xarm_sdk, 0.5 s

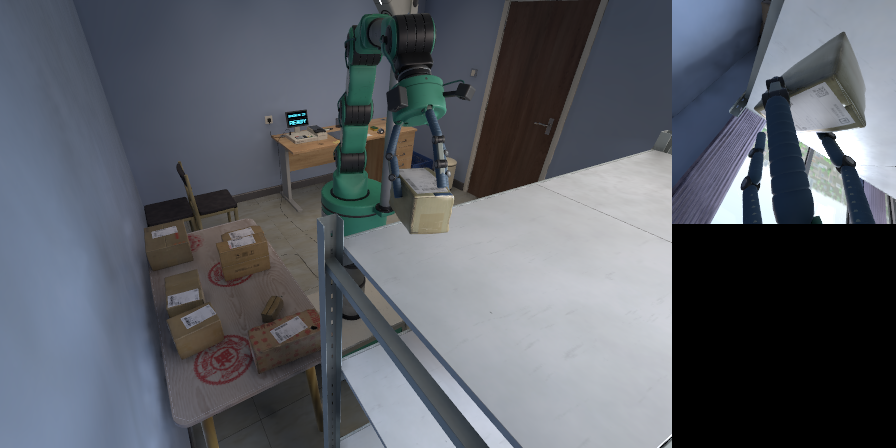R 407 867 907, 20 56 -80, -27 -76 -60, 97. Camera 843 1280 1190, -42 -73 -53, -87 50 0
arm.set_servo_cartesian([407.1, 866.7, 907.3, -143.5, -0.4, -19.5])
arm.set_gripper_position(641)

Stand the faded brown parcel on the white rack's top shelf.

arm.set_servo_cartesian([379.8, 915.9, 843.2, -143.4, 0.2, -17.4])
arm.set_gripper_position(631)
